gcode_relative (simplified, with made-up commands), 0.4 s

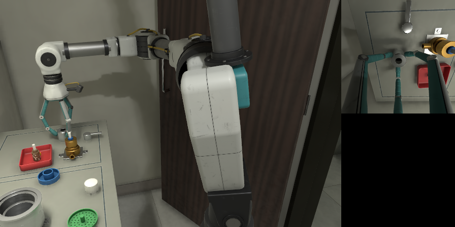R 597 -340 29, 0 -1 -100, 16 99 -1, 40, tips 0 -24 200, 24 14 200, -24 14 199. Base. Camera 88 512 548, 10 -89 -44, -99 -12 0

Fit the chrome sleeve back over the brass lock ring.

G91 G1 X-0.2 Y0.9 Z9.3 A0.0 B0.0 C0.0 S24.0
M100 (thumb) 0.0 6.2 -2.0
M100 (index) -8.6 -5.3 -3.2
M100 (middle) 9.4 -4.6 -3.3
